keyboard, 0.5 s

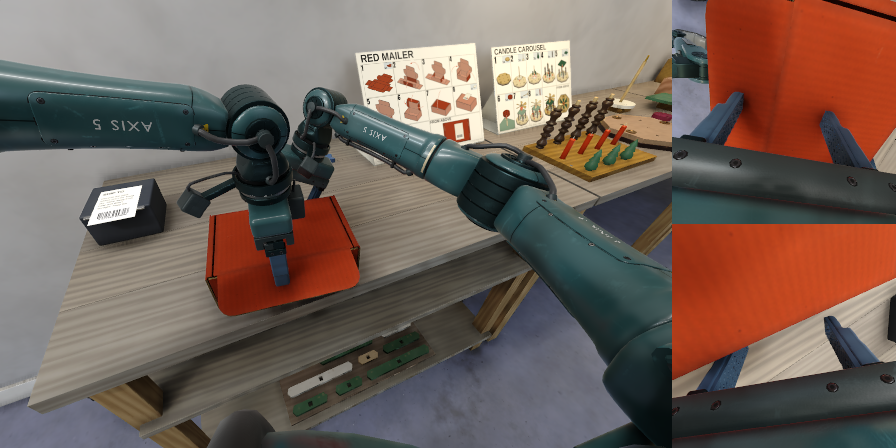R -105 350 476, -42 90 -11, -87 -44 -24, 85. L -90 319 311, -2 100 7, -26 -7 96, 85. Base. Camera 407, 0 64 77, 100 0 0

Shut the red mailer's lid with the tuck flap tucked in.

R> a1 s2 L> a2 f11 w6 i14 j4
